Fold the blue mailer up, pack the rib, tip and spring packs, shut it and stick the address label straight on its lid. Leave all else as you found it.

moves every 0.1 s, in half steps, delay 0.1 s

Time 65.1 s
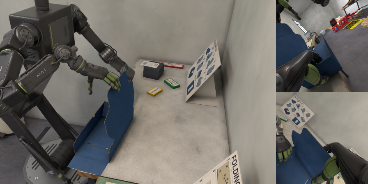C531 R469643486521598502598479506096t515488623i521603625m504607625r488607622l472603603e377636448 L475702530491596472528529591040t515480624i521426625m504424625r488427622l472426609e456665632

L497506500525500491500t501493499i499505500m500502500l500502500
Ri500495501 L496506498527500492500t501491499i499506500m500503500r500502500l500502500
R507498499 L496504498527500492500t501490498i500507499m500504499l500503500
R523496493500502500500 L499502499525500491500t501490498i500507499
R536496489 L499502499520500493500t501489498i500507499m500504500r500502500l501503500
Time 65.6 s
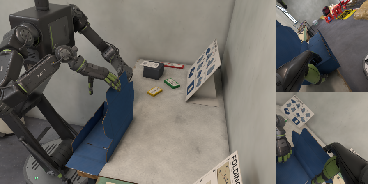C531 R470643485521598501598479506096t515488623i521597626m504607625r488607622l472603603e378636448 L475704530498600495529505596029t515474624i521431625m504428624r488429622l472430609e462661626

R540494488 L500502500520500493500t501490498i500507499m500503500
R532494490499500499500i500506499 L499502501523500493500t501489498i500508499m500503500l500502500
R516496497i500508498 L499504501529500490500t501487497i499510498m500504499r500502500l500502500
Ri500507498 L498504504532500490500t501485496i499511498m500504499l500502500
L500506506530500492500t501483495r500502499
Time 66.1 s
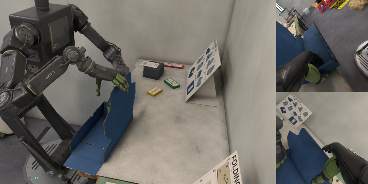C531 R478643483521598501598479506096t515488623i521603625m504607625r488607622l472603603e385638449 L476704530505598517529482594026t515473624i521434625m504431624r488431622l472433609e465657617

L501504507522500494500t502481494i500509498r500503499
L501504510t502479494
L502502511t502478493i500509498m500504500r500501500
L501502513501500499500t502478492i500510497m500505499r500501500
L502502511t502477492i500511497r500502500
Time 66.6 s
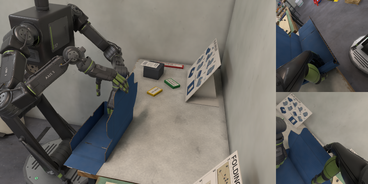C531 R478643483521598501598479506096t515488623i521606624m504607625r488607622l472603603e385638449 L476703531508596527528472592024t515472624i521435625m504431624r488433621l473434609e467654612

L501500510501500499500
L500500508500500500500t502478492i499511497m500505499r500503499
Lt502476491i499514496m500507498r500503499l500502500
L498498504500500500500
L500496503499500501500t502475491i499514496m500507498r500503500l500503500
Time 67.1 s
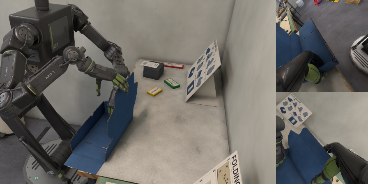C531 R478643483521598501598479506096t515488623i521606624m504607625r488607622l472603603e385638449 L476704532508596526528473592016t515467623i521438624m504435624r488435620l472435609e467655614

L499494501496500501500t502476490i499515495m500507498
L499494501493500501500t502482493i500514496l500503500
L498492504493500501500t503481491i500517494m501507498r500503500
L498492504494500503500t503479491i500517494l500502500
L500494503t503477490i499518493m501508498r500503499l500502500
